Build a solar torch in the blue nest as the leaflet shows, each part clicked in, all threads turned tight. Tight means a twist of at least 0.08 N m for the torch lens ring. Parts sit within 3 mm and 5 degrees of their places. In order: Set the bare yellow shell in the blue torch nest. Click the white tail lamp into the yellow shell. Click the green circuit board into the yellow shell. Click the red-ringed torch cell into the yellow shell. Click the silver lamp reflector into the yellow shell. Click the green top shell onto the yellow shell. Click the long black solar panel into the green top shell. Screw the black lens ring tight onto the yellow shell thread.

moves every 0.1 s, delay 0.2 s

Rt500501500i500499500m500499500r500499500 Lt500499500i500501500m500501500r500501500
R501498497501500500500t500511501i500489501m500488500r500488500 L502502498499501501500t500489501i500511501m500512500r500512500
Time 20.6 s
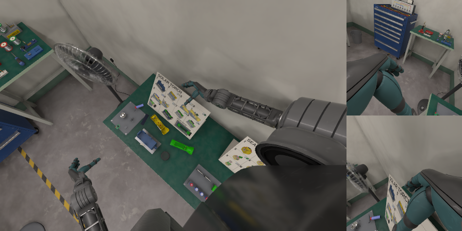C571 R517695347425565492494507600096t515488623i521606624m504606625r487607622e619625274 L393699258508571570599487502096t515512623i521394624m504394625r487393622e465643152 E451572

R503495491503499499500t500517504i500491503m500494501r500494500 L505505496497504503500t500483504i500509503m500506501r500507500
R508494477508497498500t500507501i500494501m500496500r500496500 L512508492495509507500t500493501i500506501m500504500
R512495462514495497500t500503500i500498500m500499500r500497500 L519509488492514512500t500494501i500503500m500501500r500504500
R517497449518494497500t501526499i499484501m500491500 L525510482490517516500t501471499i499518501m500510500r500504500
R519496444520493497500t500499499i500504498m500496500r500496500 L528509481490519519500t500501499i500495498m500504500
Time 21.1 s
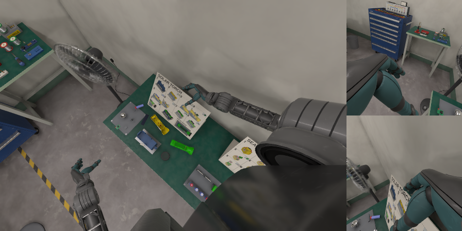C571 R519693340426567495492498600082t515501626i521596627m504599626r487599622e620624268 L396701256508575565600494494082t515499626i521404627m504401626r487401622e465643150 E451572

R520496443521493497500t500506500i500503499m500497500 L529509481491520521500t500497500i500496499m500503500
R519496442521493498500t500485498i501507497m500501499 L530509481492521521500t501479495i500509499m500509499
R519497440521493499500 L530509480494521521500t500509498i500499498m500499499
R519498441522493499500t500492499m500501500 L530509480496521522500m500497500
R519499443521493499500e492477464 L530509479498520522500
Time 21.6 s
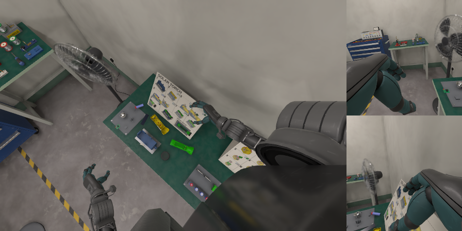C571 R529691311430570512479464591074t515504625i521593626m504594625r488595622e618617233 L411707245499587550588525459051t516479625i520415628m504411625r488405622e471639137 E451572

R517499447519493500500e503479483 L530509479499520522500
R515499459515494501500e506485494 L530509479500520522500t500503500
R510499474510496501500e499492492 L530509479502521522500
R504500487505498500500e494497491 L530510478504521522500
L529509478506520521500
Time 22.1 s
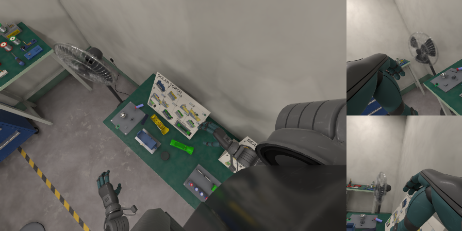C571 R538690286429565527469437571080t515499624i521594625m504595625r488595622e616606217 L426711234482584551550553432080t515500624i521406625m504406626r487405622e489637132 E451572

L528508480508519520500
R500500500 L525507481508519518500
L519506485507515514500
L512504489505510509500
L507502495503505504500
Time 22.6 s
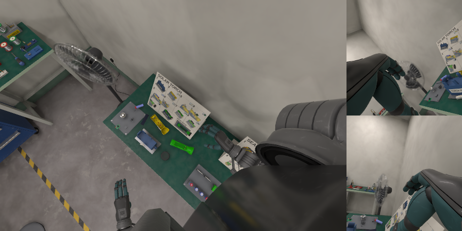C571 R539690284429564527468435569080t515499624i521594625m504595625r488595622e614605214 L440715223474567569499572430080t515501624i521406625m504406626r487405622e498636134 E451572

hold
hold
L500500501500500500500
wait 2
B502500495
B506500487
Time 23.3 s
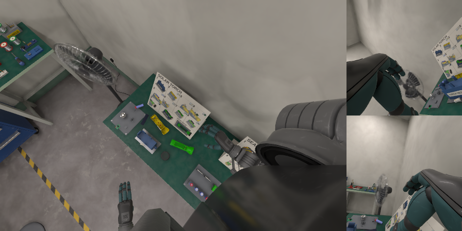C571 R539690284429564527468435569080t515499624i521594625m504595625r488595622e614605214 L442716221475564572493574433080t515501624i521406625m504406626r487405622e497637134 E451572

B511500478
B515500469
B519501461
B523501453
B527502446
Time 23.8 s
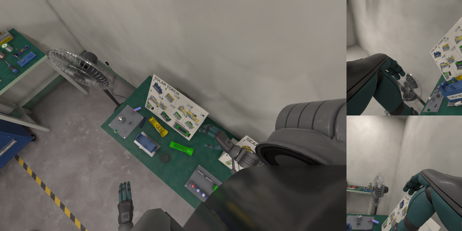C572 R535686283429564528469435569080t515499624i521594625m504595625r488595622e610601213 L438712222476564573493574433080t515501624i521406625m504406626r487405622e491633134 E451572

B531504439
B534506433
B537508428
B540510423
B542513420
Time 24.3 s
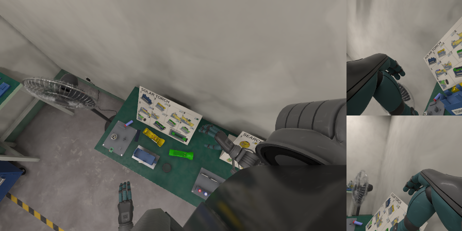C573 R538691282429564530470435570080t515499624i521594625m504595625r488595622e611606211 L439717223477564573491573433080t515501624i521406625m504406626r487405622e491638134 E451572

B543517417
B542520416
B542523415
B541525415
B538527416
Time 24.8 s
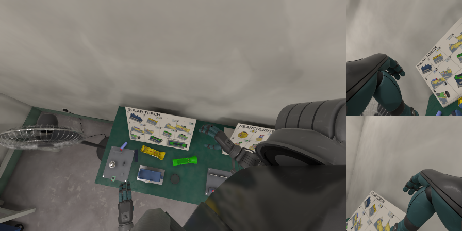C572 R536693285430564532472435571080t515499624i521594625m504595625r488595622e605608209 L436718229479564574489574433080t515501624i521406625m504406626r487405622e480640140 E451572

B535529418
B532529421
B528529425
B524528430
B521527436
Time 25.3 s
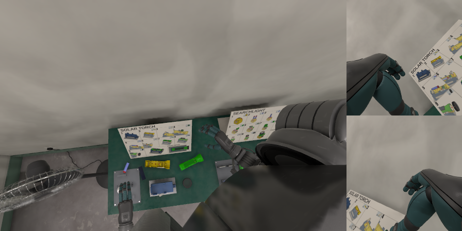C572 R539690283429564529470435570080t515499624i521594625m504595625r488595622e612605212 L440716224477564573491573433080t515501624i521406625m504406626r487405622e493637135 E451572

B517525442
B513522449
B511518456
B508515464
B506512473
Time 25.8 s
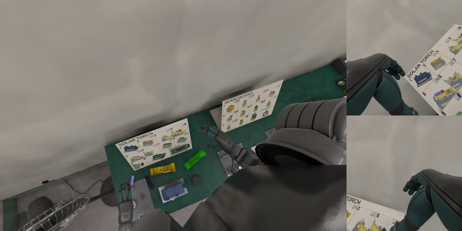C572 R539693279429564528469435570080t515499624i521594625m504595625r488595622e613607208 L441718218476564573492573433080t515501624i521406625m504406626r487405622e495639130 E451572

B504508482
B502504491
hold
hold
hold
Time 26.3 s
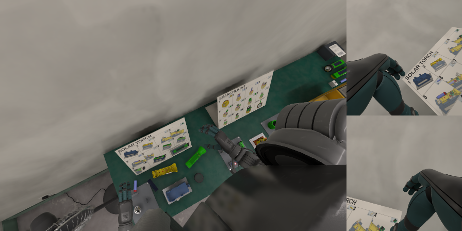C572 R536689286428564527468435569080t515499624i521594625m504595625r488595622e611604217 L439715224475564572493574433080t515501624i521406625m504406626r487405622e494636136 E451572

hold
R500501500 L500501500
R500504500e500504500 L500504500e500504500
R500511500e500511500 L500511500e500511500
R500519500e500519500 L500519500e500518500
R500524500e499524501 L500524500e499523502
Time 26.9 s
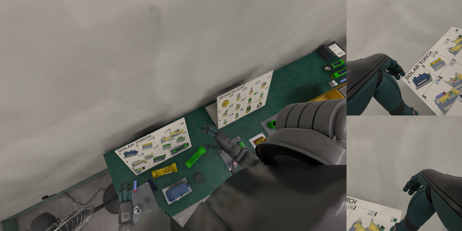C572 R536690286428564527468435569080t515499624i521594625m504595625r488595622e611605217 L439716224474564572494574433080t515501624i521406625m504406626r487405622e494636136 E451572

R500526500e499525501 L500526500e498524503
R500525500e499524501 L500525500e498523502
R500522500e500522500 L500522501e500522500
R500521500e500522500 L500521500e500522500
R500520500e500521500 L500520500e501521499
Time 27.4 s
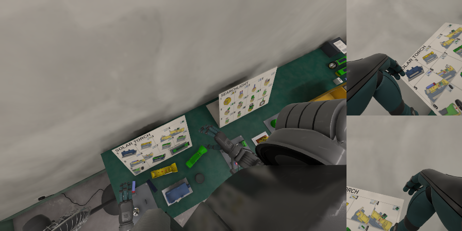C573 R535694279428564527467435569080t515499624i521594625m504595625r488595622e610608211 L439719215474564572494574432080t515501624i521406625m504406626r487405622e494639130 E451572

R500520500e500521500 L500520500e500521499
R500521500e500521500 L500521500e500521499
R500521500e500521500 L500521500e500521500
R500518500e501519499 L500518500e501520499
R500512500e502514498 L500512500e503516496
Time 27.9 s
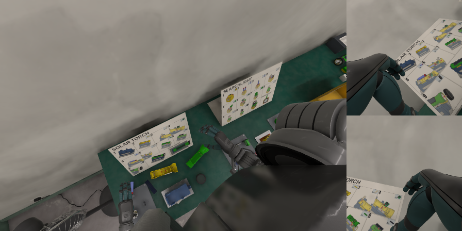C572 R538693283429564527468435569080t515499624i521594625m504595625r488595622e612608214 L441719221475564572493573433080t515501624i521406625m504406626r487405622e495639134 E451572

R500505500
hold
hold
hold
hold
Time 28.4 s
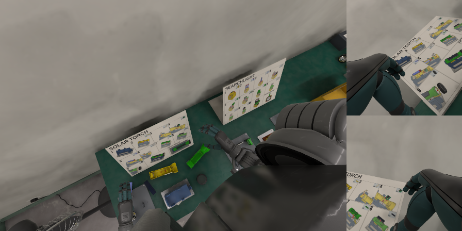C572 R541688283428564526466435568080t515499624i521594625m504595625r488595622e618603215 L446714218473564572495574432080t515501624i521406625m504406626r487405622e503635132 E451572

E504516
E522514
E552511
E586506
E616501
E635496
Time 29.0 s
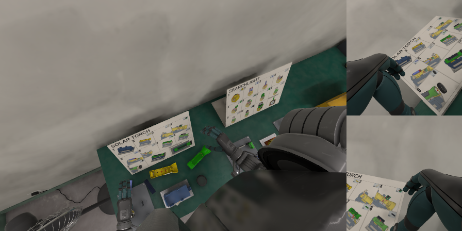C571 R538689287430564531472435571080t515499624i521594625m504595625r488595622e610604214 L438715230478564574490574433080t515501624i521406625m504406626r487405622e488636140 E455572

E639491
E627488
E602489
E566493
hold
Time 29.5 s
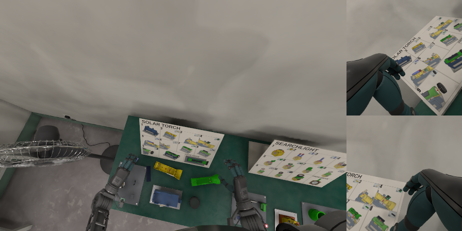C570 R560690251460564565517435574080t515499624i521594625m504595625r488595622e577605150 L446716261524564573454574451080t515501624i521406625m504406626r487405622e435637158 E493570

hold
hold
hold
hold
hold
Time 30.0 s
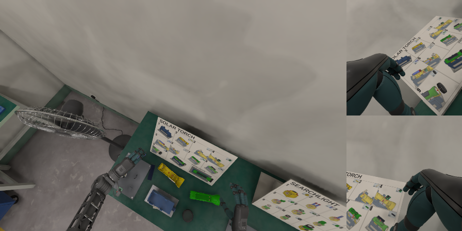C569 R558692229482564574538435566080t515499624i521594625m504595625r488595622e544606128 L451717273545564562441574467080t515501624i521406625m504406626r487405622e411638178 E506569

hold
Lt500501500i500499500m500503499r500501500
Lt500504500i498495500m500522494r500511500
Lt500508500i496492500m501540478r501539487
Lt500510499i495491499m502544458r502551463
Lm502528461r502540449
Lm501511476r502517462
hold
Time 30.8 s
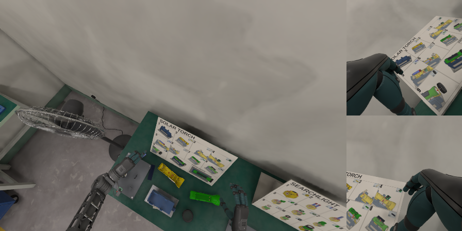C569 R558692229482564574539435566080t515499624i521594625m504595625r488595622e543606128 L452717273545564562441574467071t515510624i516396624m505452594r489452597e411638178 E506569

Lm500501494r500501494
Lt500497501i500503501m500500495r500500495
L504497498498500501500t500489501i499511501
L509494495495499501500i499511501r500499498
L520496489488499503500t500488500i500513500
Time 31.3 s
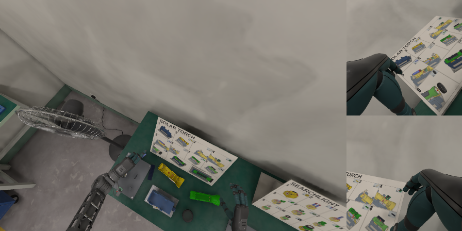C569 R558692229482564574539435566080t515499624i521594625m504595625r488595622e543606128 L452717273545564562441573467069t515510624i515397625m506457575r490460567e411638178 E506569

L532501483481498505500t500489500i500512500
L541506479476497506500t500496500i500504500
L545510477473497506500t501476498i502523498m500500498r500500498
L541511479475497505500t500495500i500504500m500500499r500500501
L535510483479497505500t501474496i502525496m500500498r500500499
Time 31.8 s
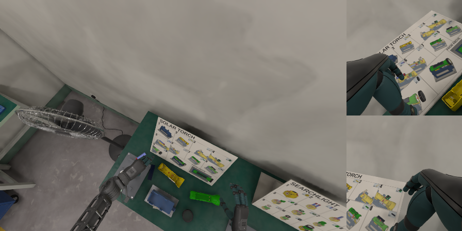C569 R558692229482564574539435566080t515499624i521594625m504595625r488595622e543606128 L469719263537586536437551442039t515491625i515417625m506457574r490460565e403633173 E506569

L533511484480497504500t500507500i499491500m500500501r500500501
L533513484480497504500e472507569
L533516482479498504500e490509566
L535519478477498504500
L531518481479498504500
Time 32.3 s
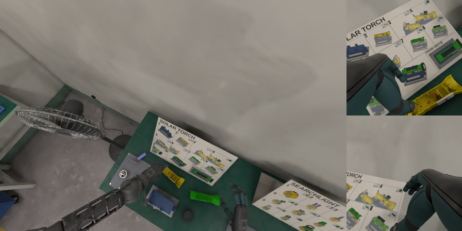C569 R558692229482564574539435566080t515499624i521594625m504595625r488595622e544606128 L485725254529595507438524426033t516486624i515420625m506457574r490460566e389634195 E506569

L523514487485499502500
L514508492491500501500
L506504496
hold
hold
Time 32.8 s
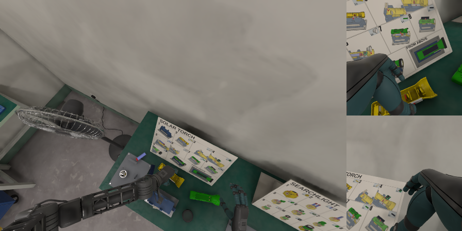C569 R558692229482564574539435566080t515499624i521594625m504595625r488595622e543606128 L497732245524595481439500421038t515490624i515417625m506457574r490460566e395639215 E506569

hold
L498505505
L495511508500499499500
L496515508
L497517504t500498500i500501500
L499515503t500494500i501506500m500500499r500500499
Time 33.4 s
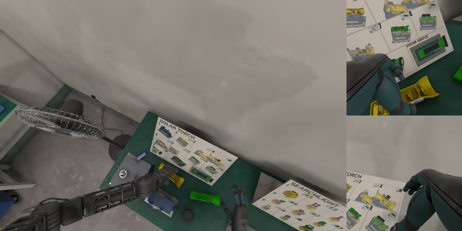C569 R558692229482564574539435566080t515499624i521594625m504595625r488595622e543606128 L496734247525595481439500421038t515490624i515417625m506457574r490460566e396640216 E506569

L500511501t500499500i500501500m501500500r500500501
L500506500t500494500i500506500m500500499r500500499
L500502499t500501500i500498500m500500501r500500501
hold
Lt500496500i500505500
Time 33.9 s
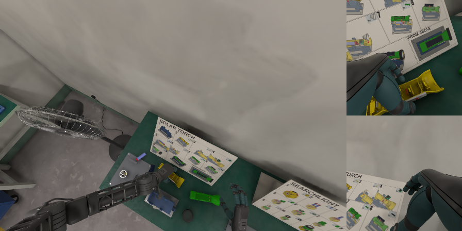C569 R558692229482564574539435566080t515499624i521594625m504595625r488595622e543606128 L496741248525595481439500421033t515486624i515421625m507457574r490460566e399641215 E506569

L500500500t500496500i500505500
Lt500495500
Lt500496500i500504500
hold
Lt500497500
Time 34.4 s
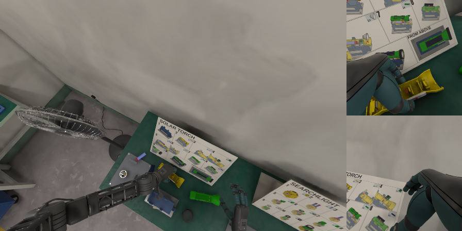C569 R558692229482564574539435566080t515499624i521594625m504595625r488595622e543606128 L496741248525595481439501421025t515481624i515426625m506457575r490460566e399641215 E506569

Lt500501500i500499500
Lt500495499i500505499m500500499r500500499
Lt500490498i501510498m500500497r500500497
Lt500486497i501514497
Lt501487498m500500497r500500497
Lt501487498m500500497r500500497
Li502513498m500500497
Lm500500497r500500497
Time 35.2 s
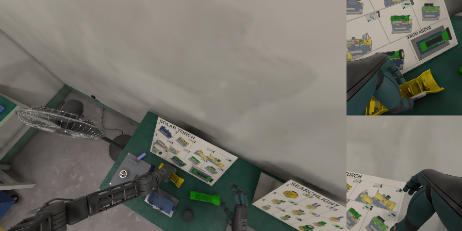C569 R558692229482564574539435566080t515499624i521594625m504595625r488595622e543606128 L496741248525595481439501421020t515478624i515429625m506457572r490460563e399641215 E506569

Lm500500497r500499497
L500499500
L500493500m500500497r500499497
L500484498
L499469494500499501500t501487497m500500497r500499498
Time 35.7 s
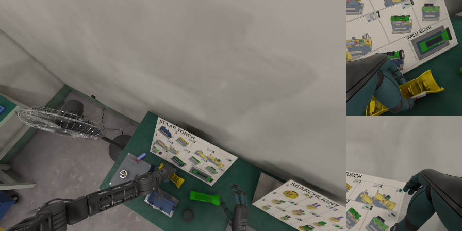C569 R558692229482564574539435566080t515499624i521594625m504595625r488595622e543606128 L496741248525595481439501421020t515478624i516429625m506456567r490459559e399641215 E506569

L497457486500498501500e475487493
L495453474500497501500e474485481
L493456462501496501500m500499499r500499499e477485468
L492465451501494502500e483486457
L491475447501493502500e489485452
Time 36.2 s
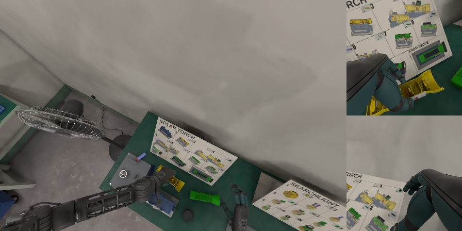C569 R558692229482564574539435566080t515499624i521594625m504595625r488595622e544606128 L494724243525595482441500419020t515478624i516429625m506456564r490458556e390636212 E506569

L491488446501493502500e495485451
L492498451501494502500e500486457
L495505465501496502500e503492470
L497509481
L499507493
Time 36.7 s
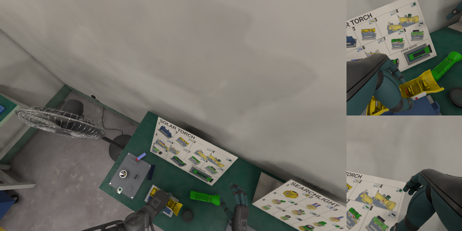C569 R558692229482564574539435566080t515499624i521594625m504595625r488595622e544606128 L490713217523596486451499413021t515478624i516429625m506455563r490457555e384628188 E506569

L499503497500500500500
L500500500
hold
L500500501
L499504500501499500500
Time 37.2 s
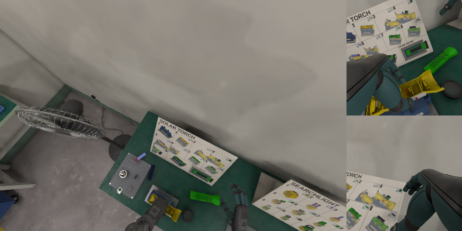C569 R558691229482564574539435566080t515499624i521594625m504595625r488595622e543606128 L489715211522597487452500412021t515478624i516429625m506455563r490457555e385628184 E506569

L498509500502497499500
L499514500502497499500t502487498i501513497
L500516500
L500515500
L499512500
